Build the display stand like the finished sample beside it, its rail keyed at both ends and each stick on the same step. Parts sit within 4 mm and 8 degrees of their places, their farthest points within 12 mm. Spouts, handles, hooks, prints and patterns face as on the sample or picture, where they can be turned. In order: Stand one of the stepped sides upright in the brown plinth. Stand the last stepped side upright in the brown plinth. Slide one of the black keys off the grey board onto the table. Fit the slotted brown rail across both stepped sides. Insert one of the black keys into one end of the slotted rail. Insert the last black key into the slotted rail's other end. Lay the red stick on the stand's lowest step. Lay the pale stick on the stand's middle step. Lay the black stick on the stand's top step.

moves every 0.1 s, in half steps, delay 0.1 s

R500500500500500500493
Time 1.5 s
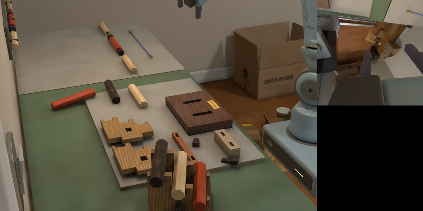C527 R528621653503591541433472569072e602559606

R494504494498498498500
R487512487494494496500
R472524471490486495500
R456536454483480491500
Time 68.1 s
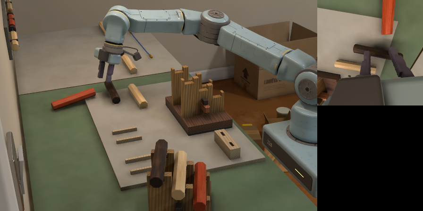C527 R449670639476595480442502581040e542633664

R460510508500520502500
R480504505500510502500
hold
hold
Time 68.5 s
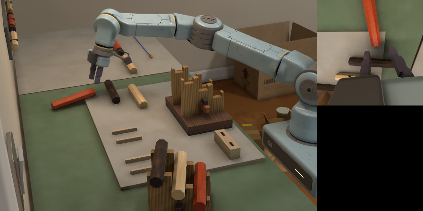C527 R441671640473595483453502588040e536635657

hold
R498506496
R494514494
R490528493
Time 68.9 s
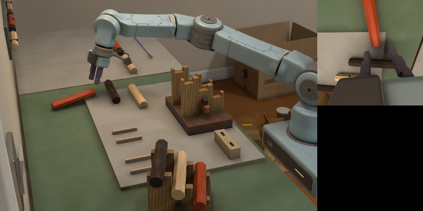C527 R441672640472595483453502588040e535635657

R487538491500498502500
R486540493
R488534497500500500500
R492524500
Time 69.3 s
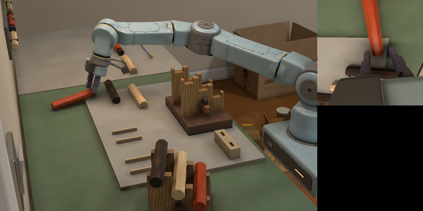C527 R438680638472594483452501588040e534639655

R494514500500500500460
hold
hold
hold
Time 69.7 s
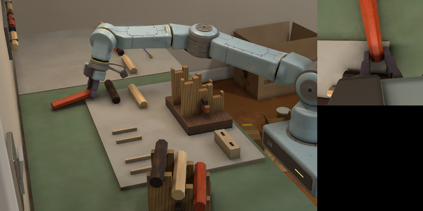C527 R437683638472595483452502588027e532642654

hold
hold
R500498500
R500490500
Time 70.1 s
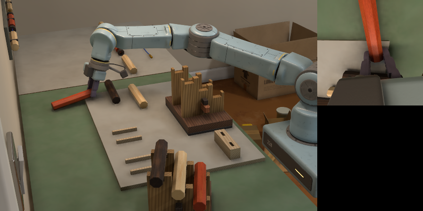C527 R437682638472595483452502588026e532642654

R502476500e498494498
R504448500500496500500
R510422499500490500500
R522400495500484498500
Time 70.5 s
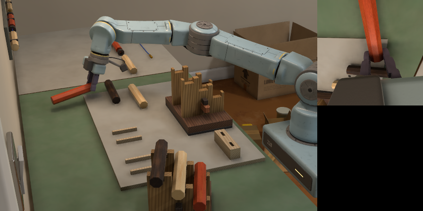C527 R438675638473595482450502587026e532639653

R536388494502480498500
R552388489502474498500e526432503
R565396489500472498500e535438516
R577408486500468498500e550440527
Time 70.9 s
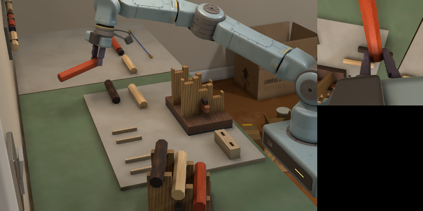C527 R447651637477595479436501577026e536624652

R591414483500464498500e560440535
R599426483500464498500e566448541
R603438480498464498500
R613446478498460498500
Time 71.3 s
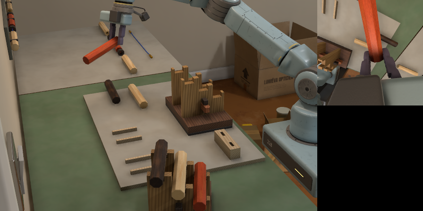C527 R467633633484595475419502558026e549612659

R619456478498458498500e578468544
R621472478496460498500e577484548
R625484479494458500500e579494552
R625498477492456500500e577506552
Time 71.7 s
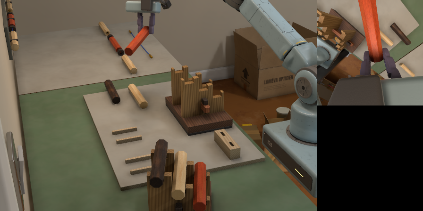C527 R493625628494595470405503531026e565605669

R621512478492458500500e569520552
R617532480492458500500e561538555
R609550482490460501500e553554555
R595574483490462503500e541570554
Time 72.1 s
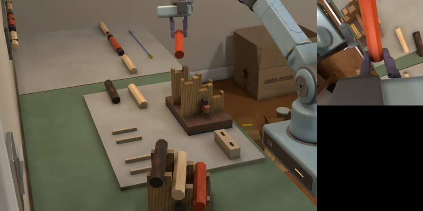C527 R518629623503593464400503499026e581608680

R579590486490466503500e529582551
R555596489492472502500e516580541
R536594494494480502500e510574532
R518572497496488500500e503556520
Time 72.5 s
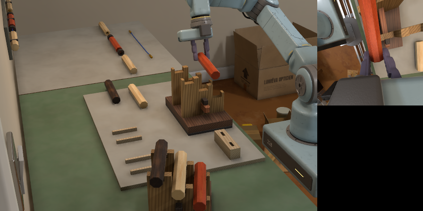C527 R534648621510591461403500476026e587624690

R506546500496494500500
R502522498498496500500
hold
hold
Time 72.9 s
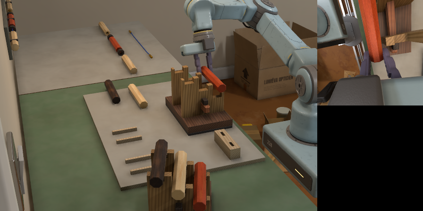C527 R535657620512591459404500471026e588632693

hold
R498502500
R494506498
R492514496500498500500
R492520496502498500500
